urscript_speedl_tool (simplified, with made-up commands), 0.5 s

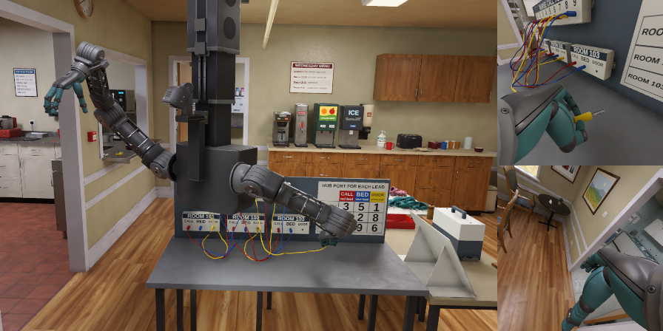R -610 73 1268, 0 100 0, -55 0 -84, 96, tips 15 -12 123, 21 106 124, 4 106 125, -13 107 122. L 419 740 1733, 21 87 45, 91 0 -41, 2, tips 18 -35 106, 18 -59 108, 7 -46 62, -10 -43 56. Base. Camera 812, 0 19 98, 100 -3 0

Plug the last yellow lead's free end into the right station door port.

right: speedl(in_tool([0.000, 0.000, 0.000, 0.00, 0.00, 0.00]), a=5)
right: rq_move(0)
right: set_thumb([0.000, 0.000, 0.000])
right: set_index([0.000, 0.000, 0.000])
right: set_middle([0.000, 0.000, 0.000])
right: set_ring([0.000, 0.000, 0.000])
left: speedl(in_tool([0.045, -0.174, -0.019, 0.30, 0.00, -0.51]), a=5)
left: rq_move(255)
left: set_thumb([-0.002, 0.020, 0.014])
left: set_index([-0.004, -0.018, 0.014])
left: set_middle([0.000, 0.002, 0.000])
left: set_ring([0.000, 0.000, -0.002])
set_base([0.000, 0.000, 0.000])
